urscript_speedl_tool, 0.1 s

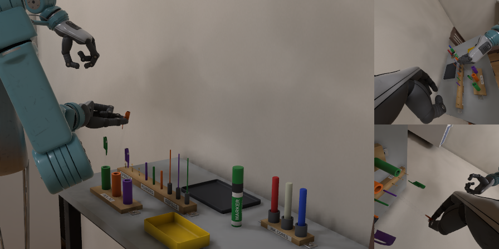R -161 389 1509, 92 22 32, -28 -19 94, 0, tips 15 38 124, 16 55 125, 6 44 66. L -283 295 1683, 10 99 -3, -96 10 24, 5, tips 18 -32 106, 18 -61 108, 6 -44 75. Base. Camera 1384, 0 26 97, 100 -1 0

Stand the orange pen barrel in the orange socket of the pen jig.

speedl(in_tool([0.040, 0.001, -0.070, -0.37, -0.46, -0.33]), a=5) # right
rq_move(255) # right
set_thumb([0.000, 0.000, 0.000]) # right
set_index([0.000, 0.000, 0.000]) # right
set_middle([0.000, 0.000, 0.000]) # right
speedl(in_tool([0.000, 0.000, 0.000, 0.00, 0.00, 0.00]), a=5) # left
rq_move(240) # left
set_thumb([0.000, 0.000, 0.000]) # left
set_index([0.000, 0.000, 0.000]) # left
set_middle([0.000, 0.000, 0.000]) # left
set_base([0.000, 0.000, 0.00])
